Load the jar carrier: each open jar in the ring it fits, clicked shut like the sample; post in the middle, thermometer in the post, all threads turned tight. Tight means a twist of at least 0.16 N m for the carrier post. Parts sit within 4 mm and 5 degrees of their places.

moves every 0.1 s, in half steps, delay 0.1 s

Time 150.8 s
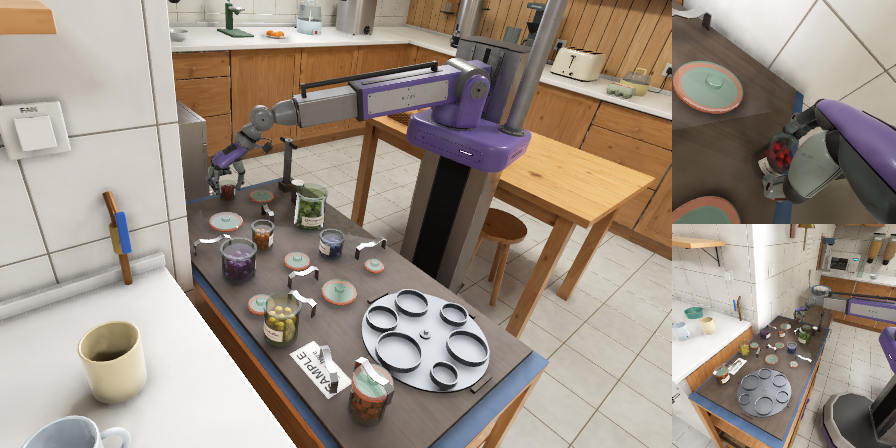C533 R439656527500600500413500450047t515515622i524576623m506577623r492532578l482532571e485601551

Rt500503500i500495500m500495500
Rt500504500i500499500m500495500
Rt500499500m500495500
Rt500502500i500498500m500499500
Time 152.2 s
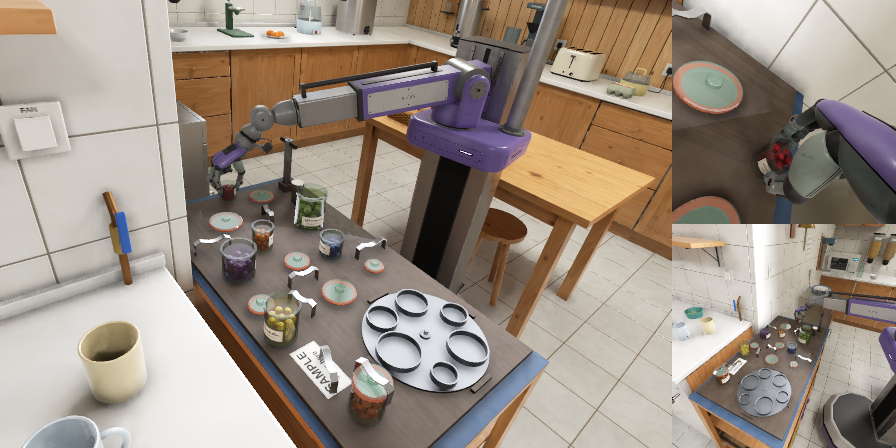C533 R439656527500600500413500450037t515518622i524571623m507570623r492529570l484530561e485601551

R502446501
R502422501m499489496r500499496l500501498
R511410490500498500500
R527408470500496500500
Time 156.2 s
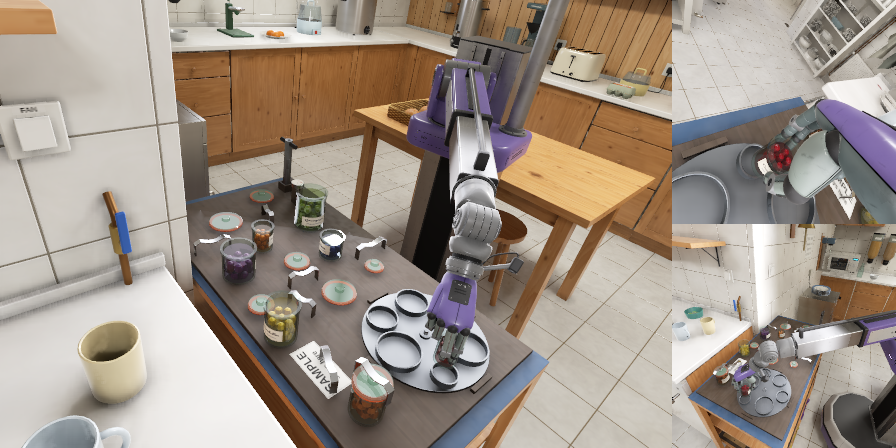C533 R572646380500600501467501406037t515518622i524571623m506570623r492529564l483531557e582593432

hold
hold
hold
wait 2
R498496504
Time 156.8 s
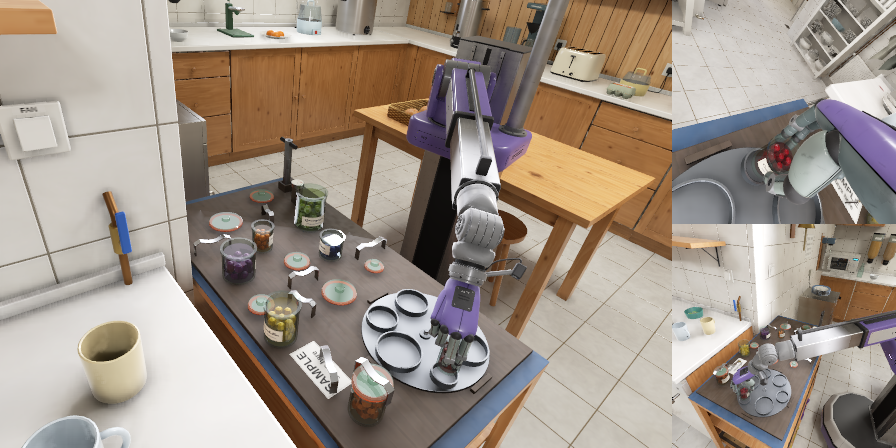C533 R573647379500600500467500405037t515518622i524571623m506570623r492529564l483531557e582594431

R498496505
hold
hold
hold
R502512501
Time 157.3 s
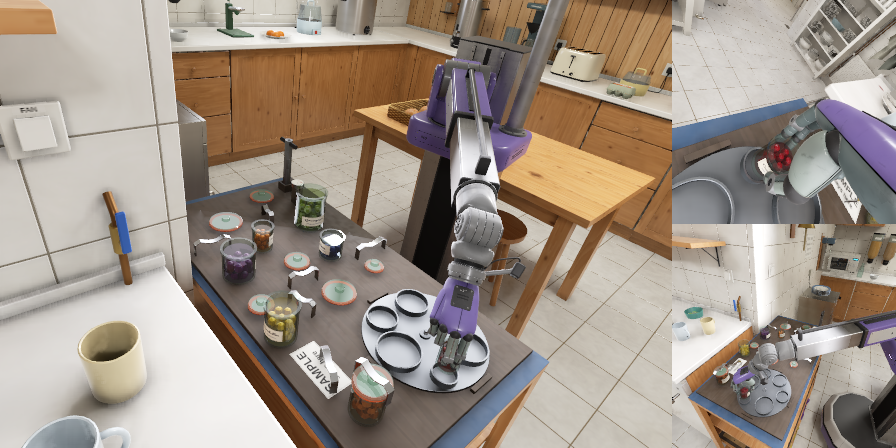C533 R572647379500600500467500405037t515518622i524571623m506570623r492529564l483531557e582594432

R502528501
R502532501
R499524502
R501512503
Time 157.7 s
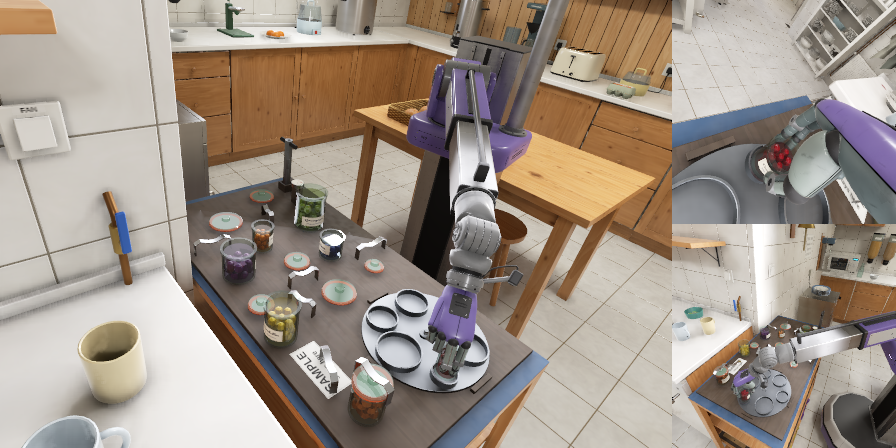C533 R573652379500600500467500405037t515518622i524571623m506570623r492529564l483531557e582598431

hold
hold
R498496504
hold
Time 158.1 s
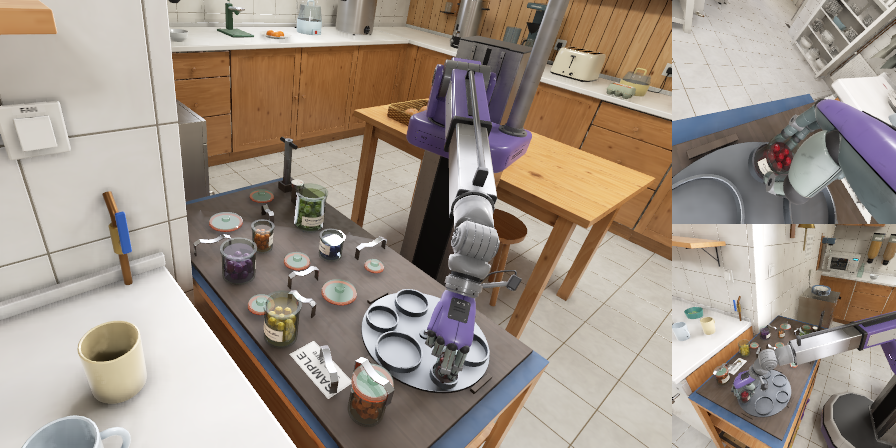C533 R573654379500600500467500405037t515518622i524571623m506570623r492529564l483531557e582600431

Rt501513498i499494499m500495499r500500499
Rt500499500i500499500m500499500r500500501l501500500
Ri500501500m500501500r499500500l499500500
R501494503r500500499l499500500
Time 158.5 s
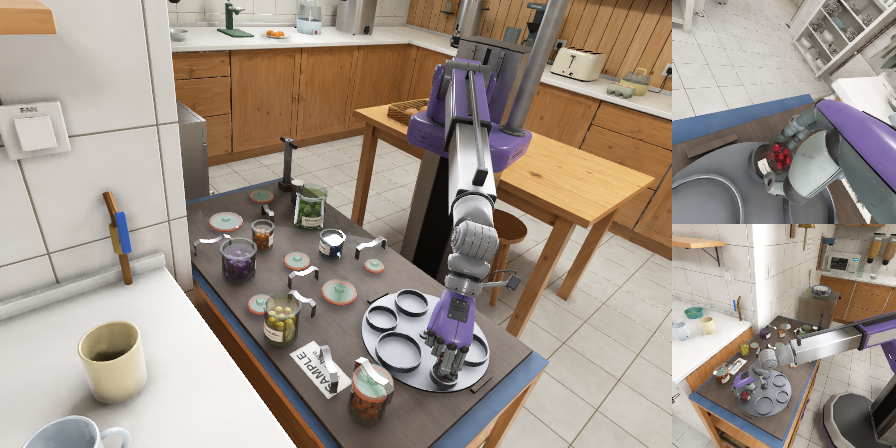C533 R573654379500600500467500405038t515517622i524571623m506570623r492528565l483531557e582600431

Rt500500499i500501500m500501500r500500499l501500500
Rt500499500i500501500m500501500l501500500
R499498502t500496500i500505500m500505500r500500501l501500501
Rt500493500i500511500m500510500r500501505l500499505
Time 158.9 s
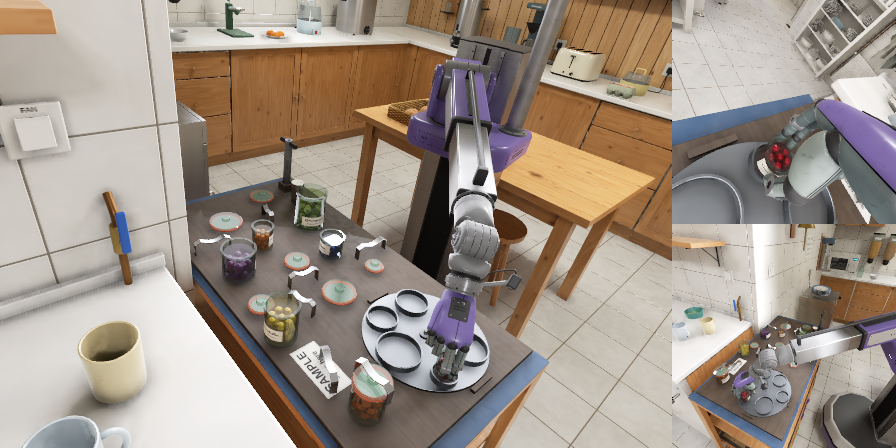C533 R573654379500600500467500405042t515516622i524573623m506572623r492528564l483531556e582599431

R499486502t500492500i500512500m500512500r500501505l500500509
R499464502t500491500i500512500m500513500l500500506
R486448516t500491500i500510499m500512500r499502508l500502509
R463442538500504500500
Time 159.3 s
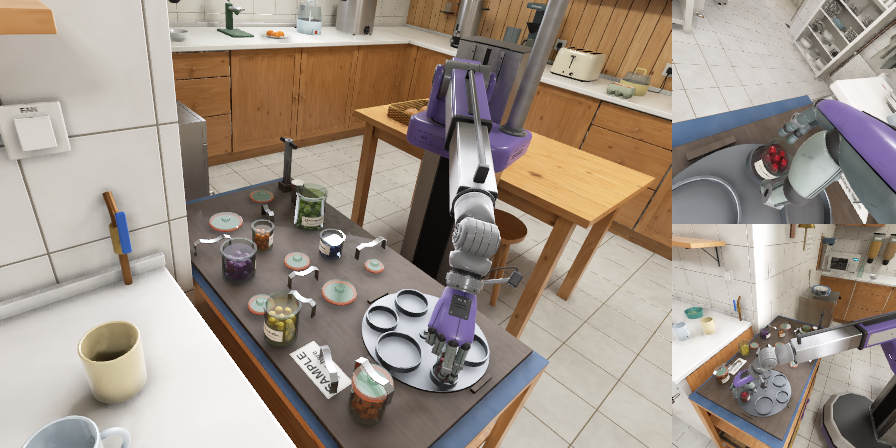C533 R573651379500600500467500405062t515507622i524586623m506584623r492529570l482530563e582597431

R438450560500506500500t500498500r499501506
R423466573500508500500
R416480579500508500500r500500501l500501502
R416486580500508500500
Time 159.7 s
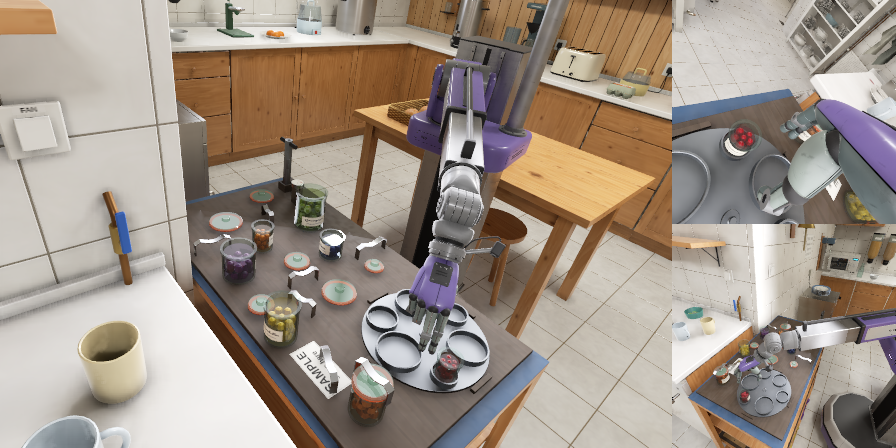C533 R561642389500600500464500407075t515502622i524592622m506592623r491531578l482532569e574589441

R413490581502510501500
R412492583502510501500
R412492583502510501500
R412492583500510500500
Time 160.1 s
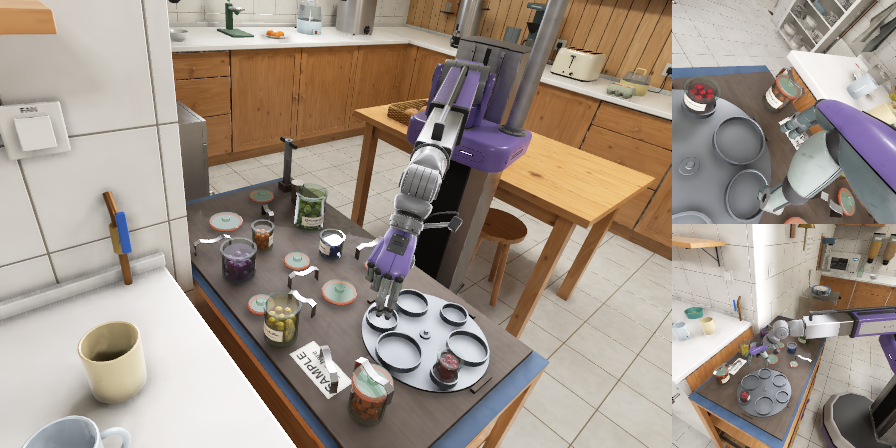C533 R543640406500600500458500409074t515503622i524592622m506592623r491531578l482532570e560587456

R413492581500508500500
R413492581501508503500
R413492581501510503500
R412492583500510500500
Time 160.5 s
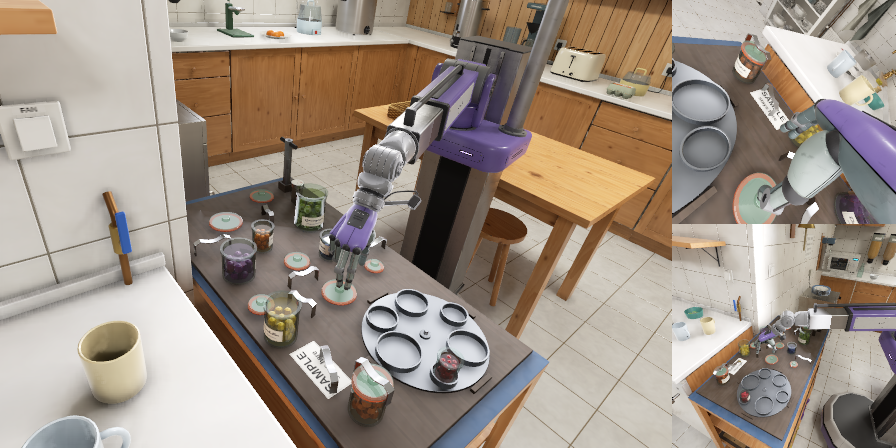C533 R525638423500600500452500412074t515503622i524592622m506592623r491531578l482532570e547586471

R412492583500510500500
R415492582502508501500
R416492580502508501500
R416492580502510501500
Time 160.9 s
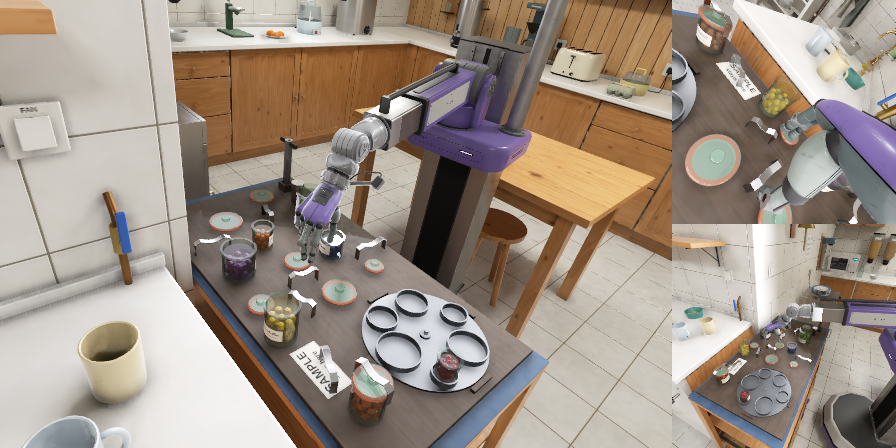C533 R507637440500600500446500416074t515503622i524592622m506592623r491531578l482532570e533585486

R413494581500510500500
R413496581499510502500
R414500580499510502500
R420504576502508501500
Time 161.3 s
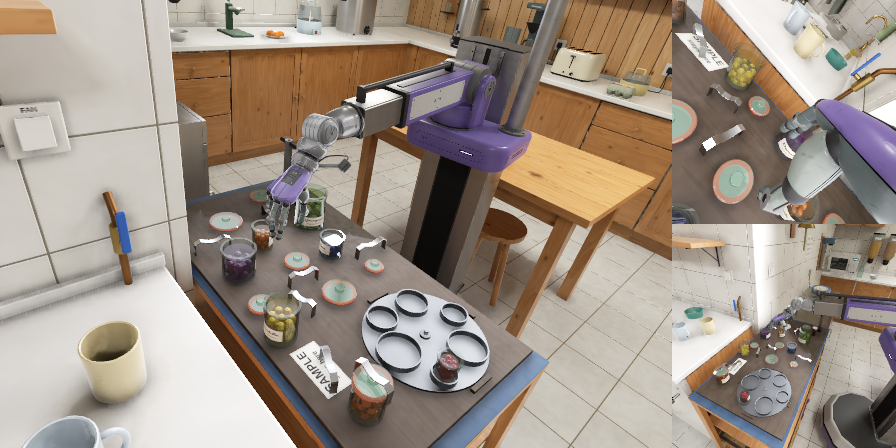C533 R488636457500600499441500419074t515503622i524592622m506592623r491531578l482532570e520584499

R434510564502506501500
R453518547502506501500
R473516525
R491508511
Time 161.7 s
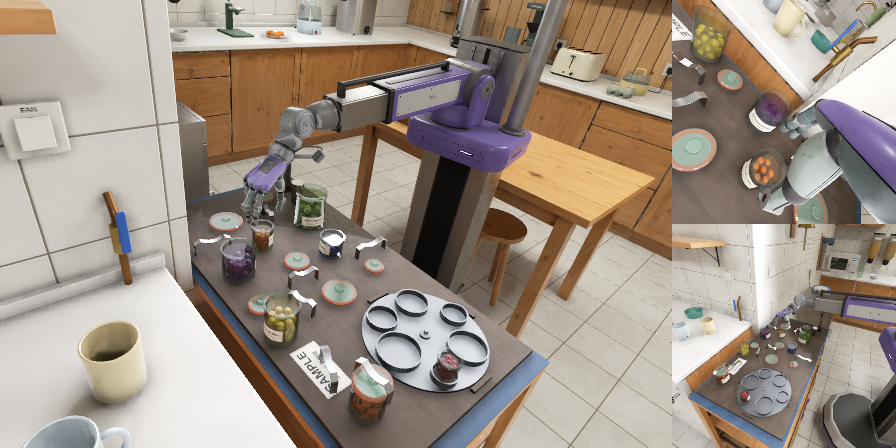C533 R474639470500600500437500422074t515503622i524592622m506592623r491531578l482532570e509586509

hold
hold
hold
hold
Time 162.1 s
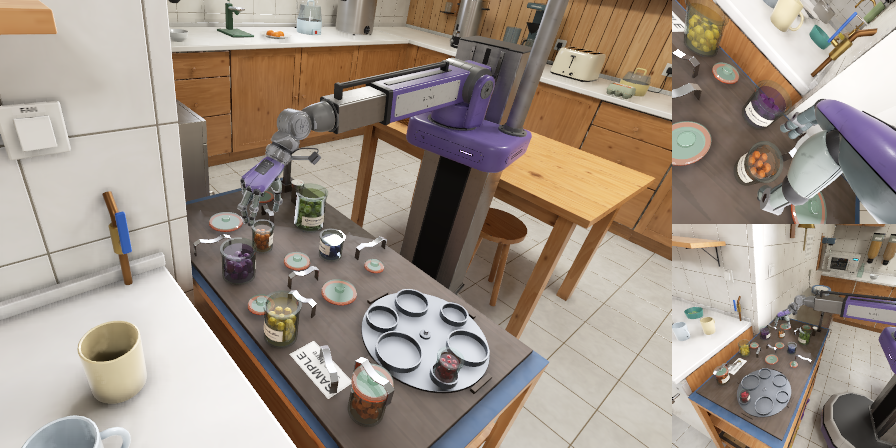C533 R473640471500600500436500423074t515503622i524592622m506592623r491531578l482532570e508587510

hold
R502498501
R503498499
hold
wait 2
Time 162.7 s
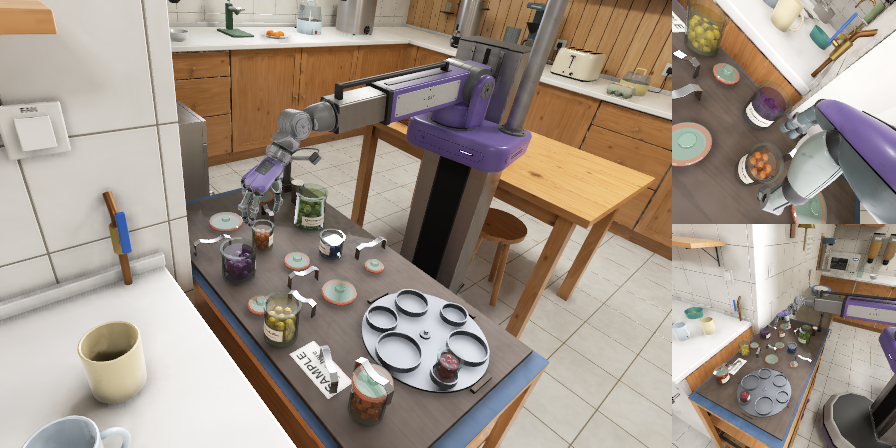C533 R473640471500600500436500423074t515503622i524592622m506592623r491531578l482532570e508587509

R499514502t500503500i500498501m500497500
R500532500t500504500m500499499r500500499
R500544500t501512500i500494501m500495500r500499497l501499498
R502546501t500501500i500499500m500499500r500500499l500500501
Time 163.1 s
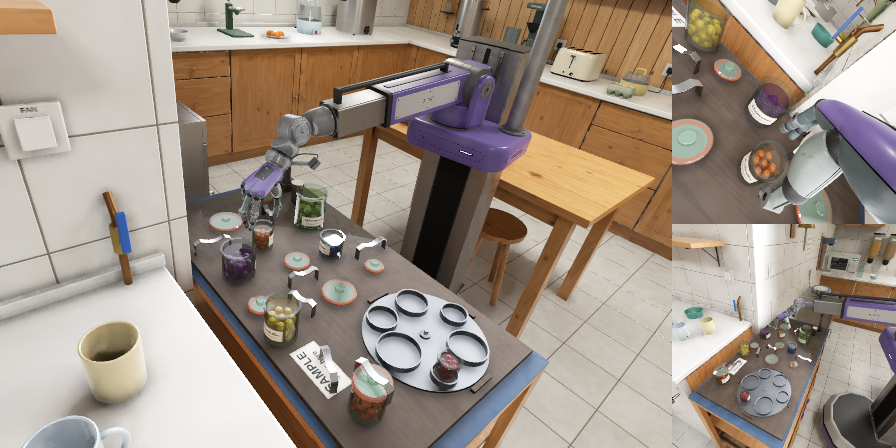C533 R473644470500600500436500423070t515505622i524590623m506591623r491531578l482532570e508590509

R501540503t500506500i500497500m500496500r500500499l501500500
R501528503t500495500i500502500m500501500r500501501l500501502
R499514502
hold
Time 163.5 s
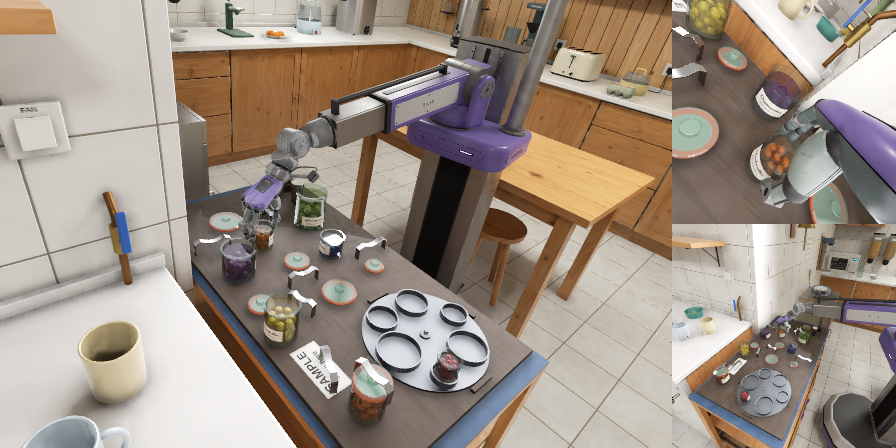C533 R473652470500600500436500423064t515509622i524588623m506588623r491531578l482532570e508597509

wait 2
Rt500502500m500498500
Rt500505500i500496500m500495500
hold
Rt500504500i500496500m500495500
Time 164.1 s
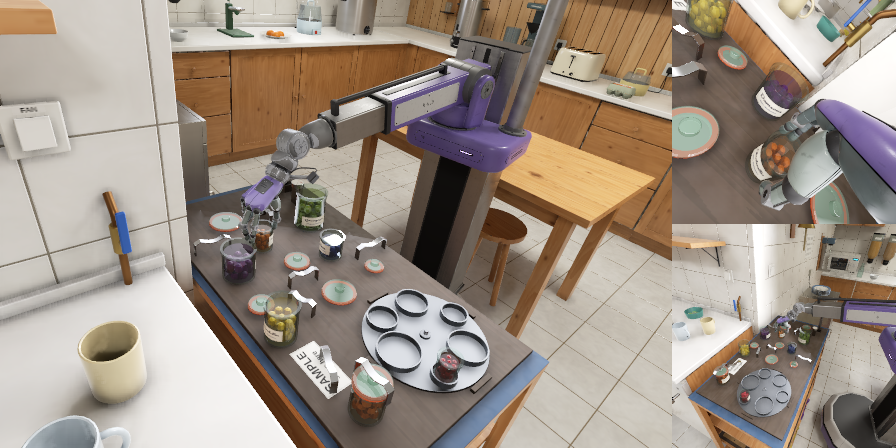C533 R473653470500600500436500423064t515508622i524587623m506587623r491532578l482532570e508598509

Ri500495500m500495500
Ri500494500m500495500
Rt500502500m500495500
Rt500503500i500495500m500495500
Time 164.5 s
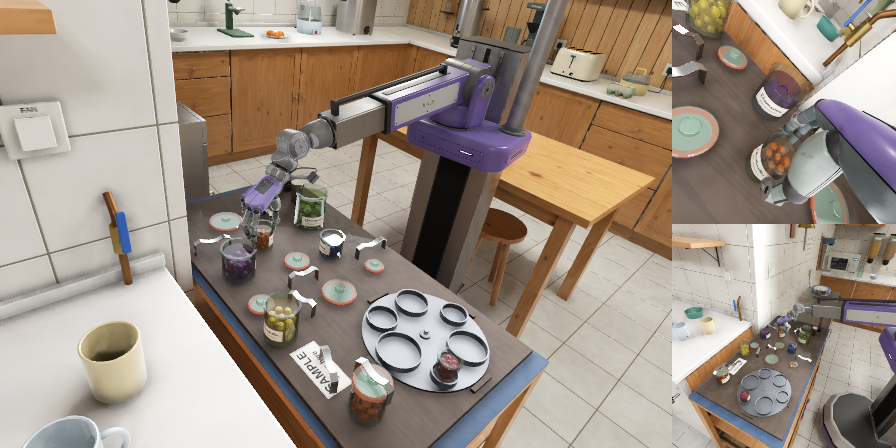C533 R473652470500600500436500423054t515511622i524581623m506581623r491532578l482532570e508598509

Rt500504500i500495500m500495500
Ri500499500m500495500
Rt500499500m500495500
Rt500505499i500497500m500498499r500499499
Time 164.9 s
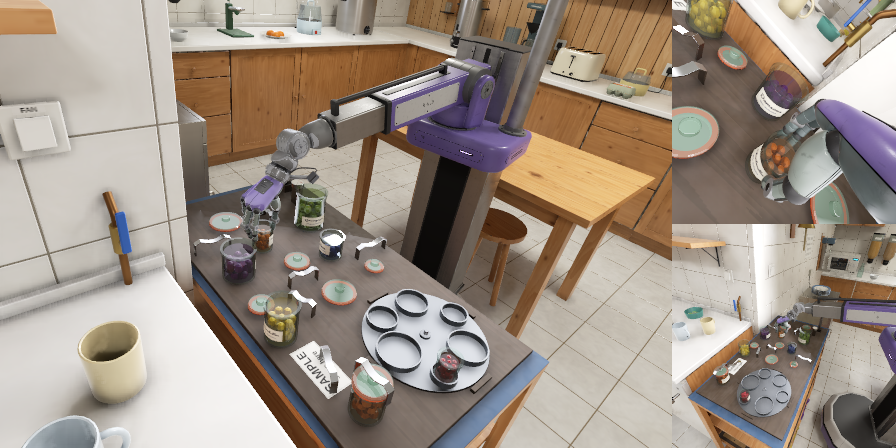C533 R473652470500600500436500423049t515513622i524579623m506576623r491532578l482532570e508598509

Rt501514498i499492500m500494498r500499496l501499497
Rt501523495i499489499m500490497
Rt501524495i499489499m500489497r500499496l502499496
Rt502525494i499488498m500487497r500499496l502500496
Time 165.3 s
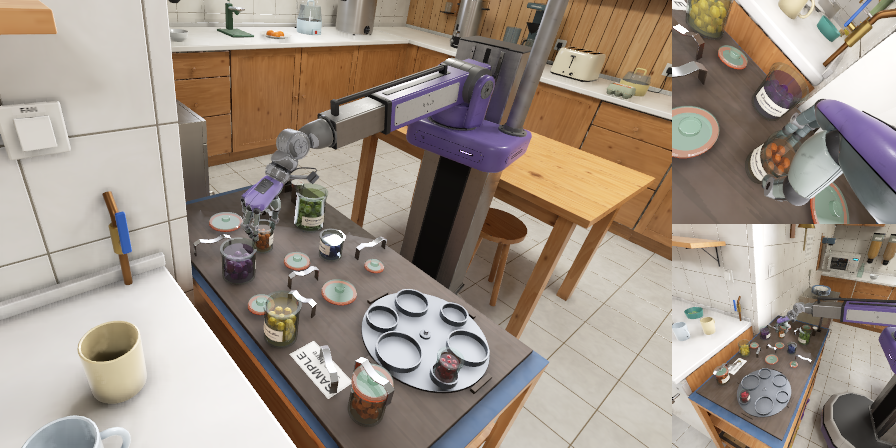C533 R473653470500600500436500423046t515515622i524576623m506575623r492531575l482532568e508598509

Rt502525494r500499496l502500496
Rr500499496l501499496
R502496501i499490499r500499496l501499496
R502480501
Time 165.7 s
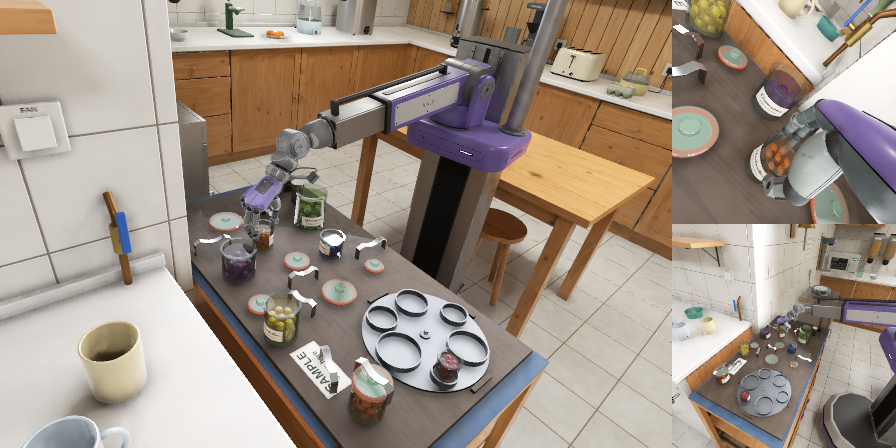C533 R473652471500600501436501423045t515514622i524575623m506574623r492530572l483531563e508598509

R501462503r500499496l501500497
R499434502r500499496l500500497
R504414500
R524406491498498499500r500500496
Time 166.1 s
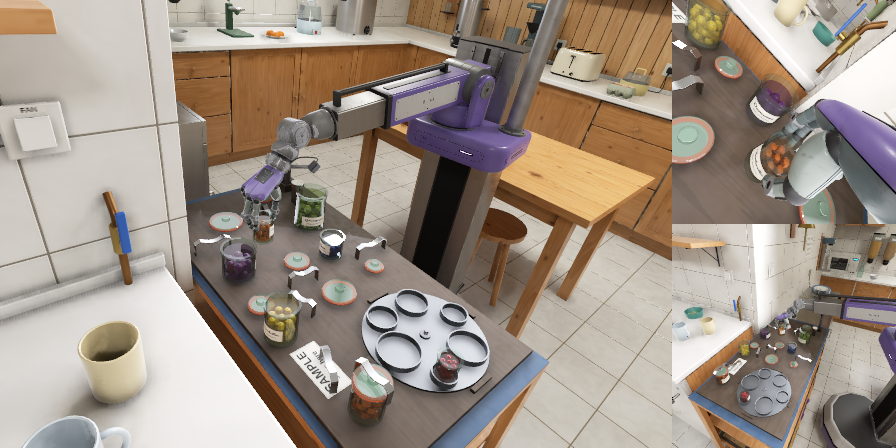C533 R473643470500600500436500423045t515515622i524576623m507574623r492529568l483530558e508592509

R548416482498494499500
R573442469500490500500
R592468460500488500500r500500497l500501500
R601488456500488500500
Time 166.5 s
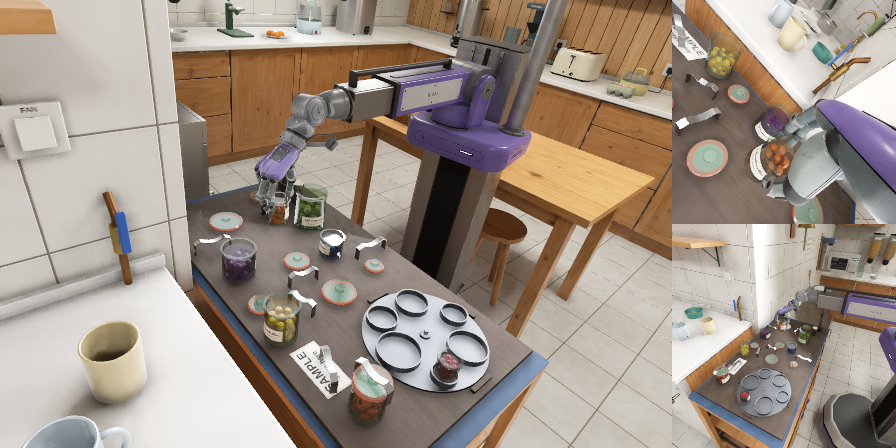C533 R485628465500600500440500420045t515515622i524576623m507574623r492529566l483530557e515578507

R603498456500488500500
R602506458498488499500
R602508458498486499500
R602510458499486497500
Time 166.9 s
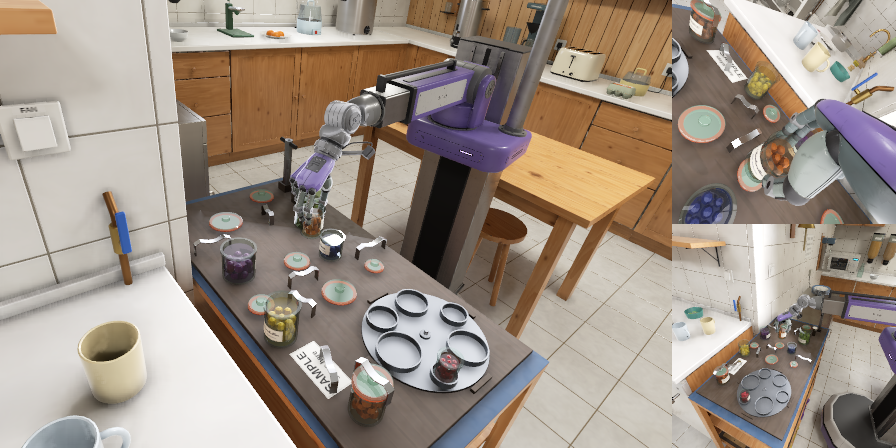C533 R506629456499600500447499415045t515515622i524576623m507574623r492529564l483531557e533577501

R600510457501488498500
R603510456500488500500
R603508456498488499500
R600508457499488497500
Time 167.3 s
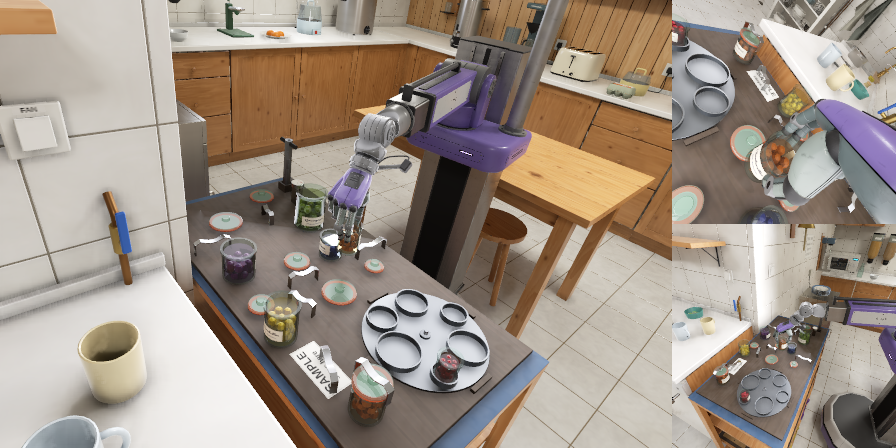C533 R528631446499600500455500411045t515515622i524576623m507574623r492529564l483531557e549580495

R600510459499488497500
R600510459498486499500
R600510457498486499500
R600510457501488498500
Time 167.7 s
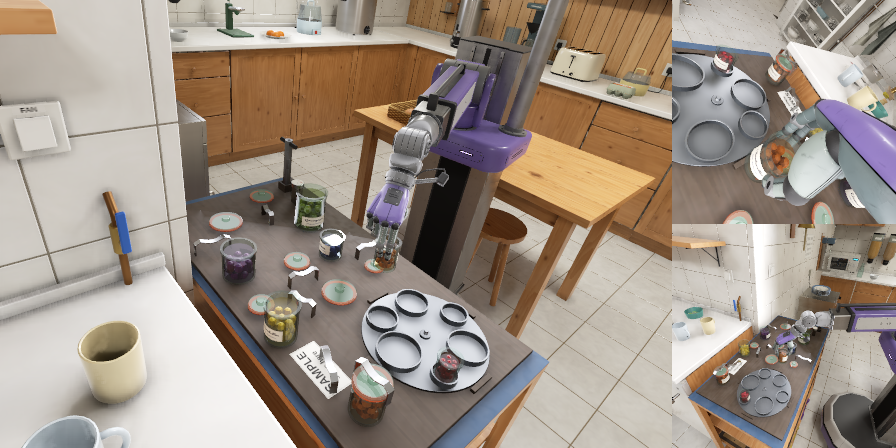C533 R549634437499600500464499407045t515515622i524576623m507574623r492529564l483531557e564582489

R600510457501488498500
R600512459498488499500
R600514457498488499500
R594518461499488497500
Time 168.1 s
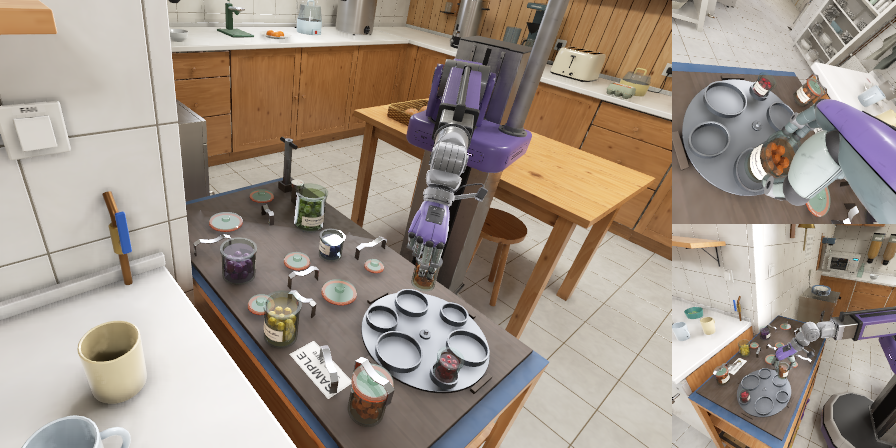C533 R571637428499600500472500404045t515515622i524576623m507574623r492529564l483531557e580584481

R584522465499488497500
R562524475
R537522486500496500500
R515514496
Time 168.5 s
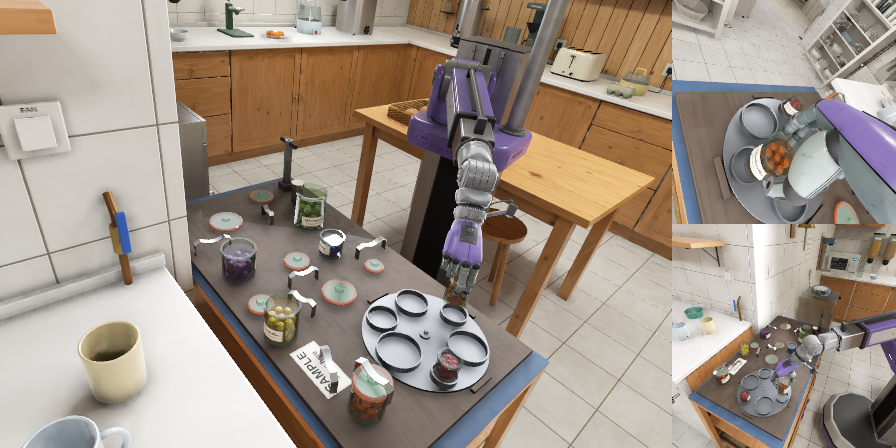C533 R586642421500600500478500402045t515515622i524576623m507574623r492529564l483531557e592588474

R504502500t503525494
hold
hold
hold
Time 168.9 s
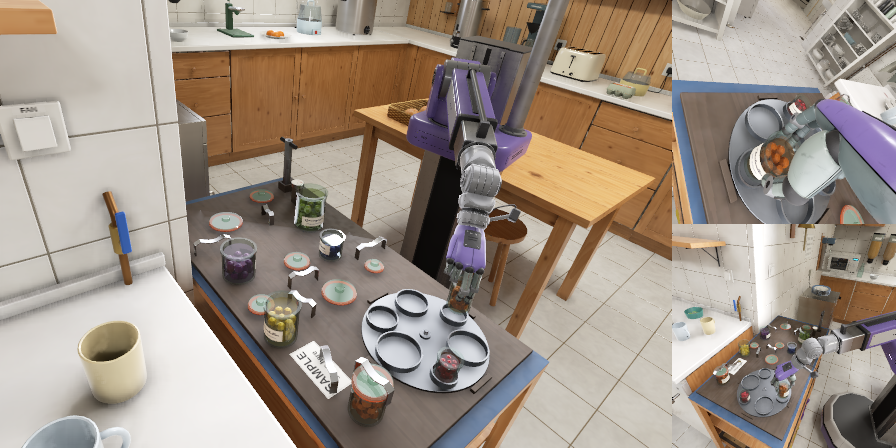C533 R588644420499600500479500402045t517515622i524576623m507574623r492529564l483531557e594590473

hold
hold
R497496503
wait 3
R501514503
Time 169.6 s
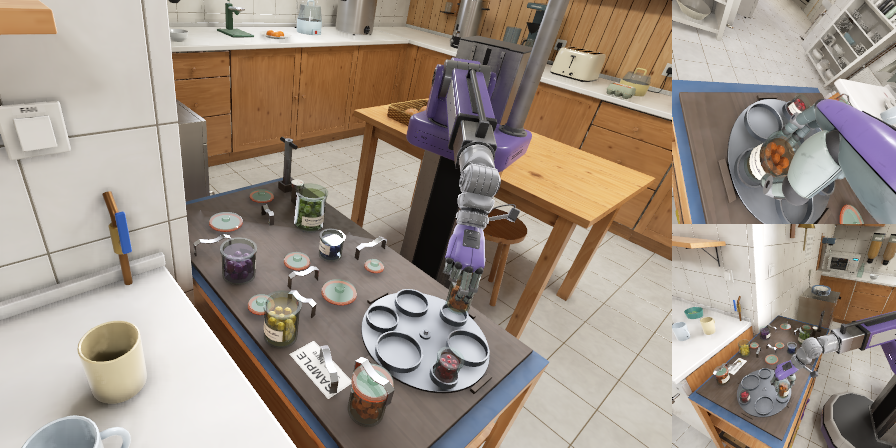C533 R587644420500600500479500402045t517515622i524576623m507574623r492529564l483531557e593590473

R501528503t500526494
R499534502
R499526502
R499514502
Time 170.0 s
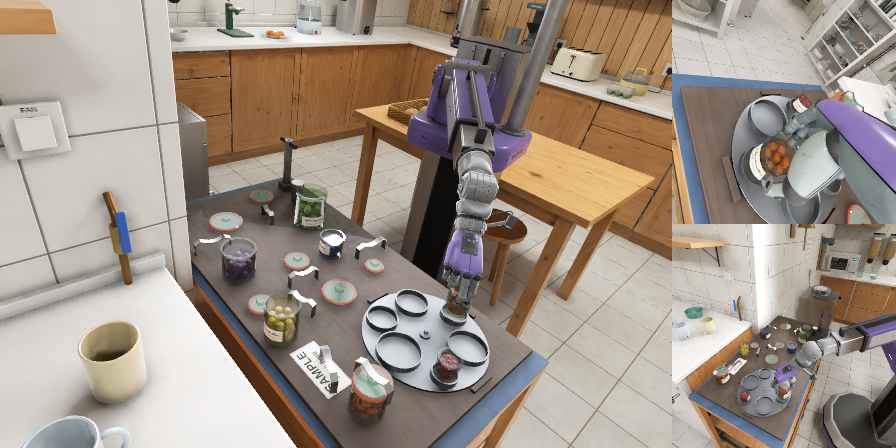C533 R587649420499600500479500402045t516515622i524575623m507574623r492529564l483531557e593594473

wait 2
Rt501519496i499492499m499491497
R499496502t500507499i500497500m500497499r500500499
Rt500499500i500501500m500501500r500500501
Rr499500500
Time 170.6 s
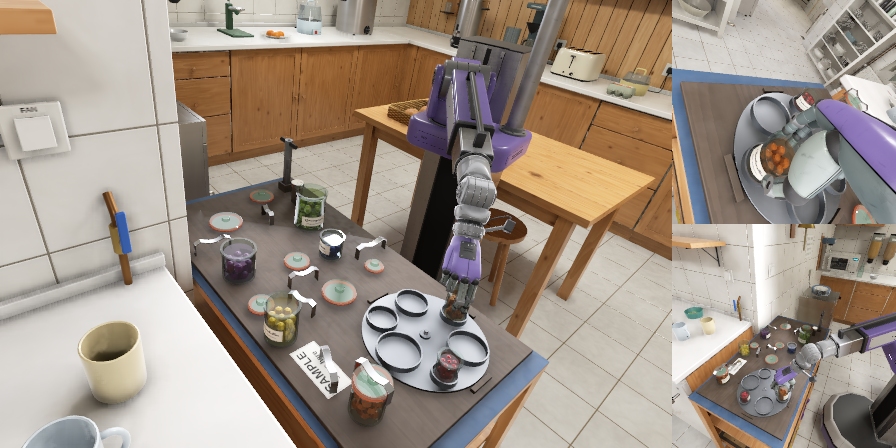C533 R587651420499600500479500402046t516514622i524576623m506574623r492529564l483531557e593596473

Rt500499500i500501500m500501500r500500499
Ri500501500m500501500r500500499
Rt500497500i500503500m500503500
R498494504t500494499i500507500m500508500r500500503l500500504
R498478504t500492499i499510500m500511500r500499505
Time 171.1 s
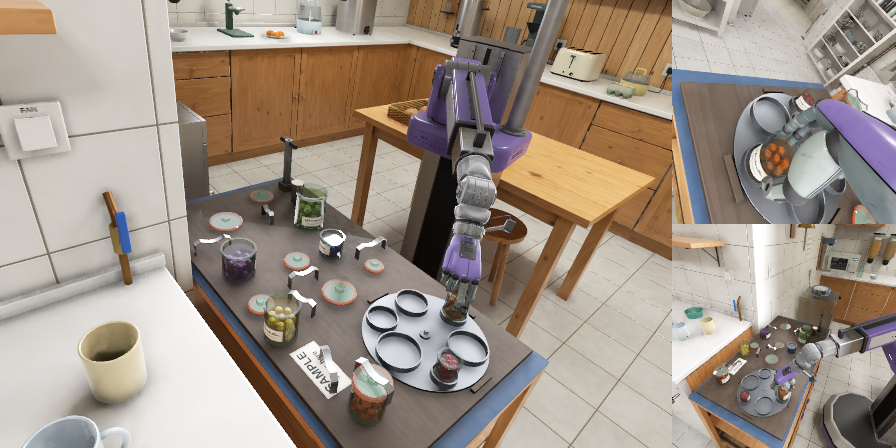C533 R587651420500600500479500402051t515512623i525579623m506577623r492529564l483531557e593596473

R497460503t500492500i499511500m500512500r499502509l500500509
R473444506498502499500t500492500i499510499m500512500r499502507l500499507
R447442511498504499500t500491500i500510498m500511500r499501504l500501507
R418456516500506500500t500490500i500510498m500511500r500501503l500501506
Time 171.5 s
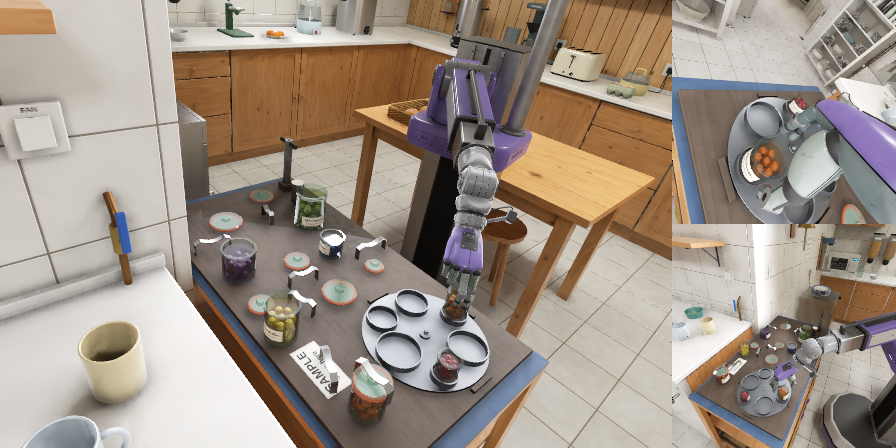C533 R585644421500600500478500402073t516502622i524591623m506590623r492530573l482531565e592590474

R400474518500508500500t500490500i500509498m500510500r500501503l500502504
R392486520500510500500t500495500
R389490522500510500500i500503499r500501501l500501502
R389492522500508500500
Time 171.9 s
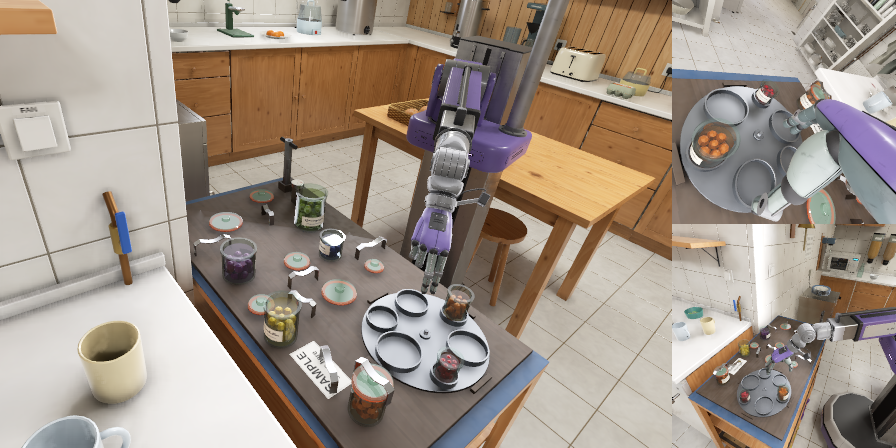C533 R566637424500600499473500404093t515491622i524601620m507603623r492531577l482532569e577585476

R387492522502508501500
R390494521501510503500
R390494521499510502500
R392492521499510502500
